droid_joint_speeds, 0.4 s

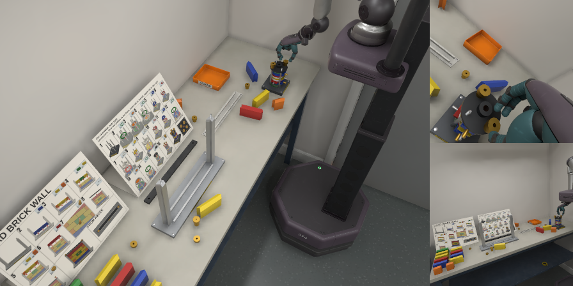R joints 37 66 2 124 -32 -44 -12, 387 -122 167, 0 0 -100, 100 8 0, 29, tips 14 25 124, 24 69 125, 6 70 125, -10 40 66, -21 39 59. Torso joints 979. Base. Camera -59 1315 1258, 33 -56 -76, -86 -51 0

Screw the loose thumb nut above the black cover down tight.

[-0.10, -0.01, -0.18, -0.50, -2.15, 0.02, 0.77, 0.69, 0.000, 0.000, 0.000, 0.000, 0.000, 0.000, 0.000, 0.000, 0.000, 0.000, 0.000, 0.000, 0.000, 0.000, 0.000, 0.001, 0.000, 0.000, 0.000]
